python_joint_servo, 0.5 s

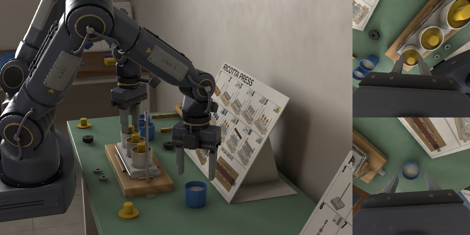R joints 23 27 17 103 -35 54 -36, 448 -302 88, 0 0 -100, 76 -64 0, 71. L joints -28 32 11 113 -28 52 8, 349 11 110, 0 0 -100, -77 -64 0, 38. Torso joints 480. Base. Camera 61 -1455 645, 26 91 -32, 96 -28 0
right.servo_j([0.403, 0.465, 0.303, 1.793, -0.606, 0.943, -0.632])
right.gripper.move(0.071)
left.servo_j([-0.490, 0.563, 0.187, 1.971, -0.484, 0.900, 0.144])
left.gripper.move(0.038)
torso.move(0.480)
base.move(0.000, 0.000, 0.000)

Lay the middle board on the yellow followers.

left.servo_j([-0.431, 0.531, 0.210, 1.819, -0.448, 1.061, -0.016])
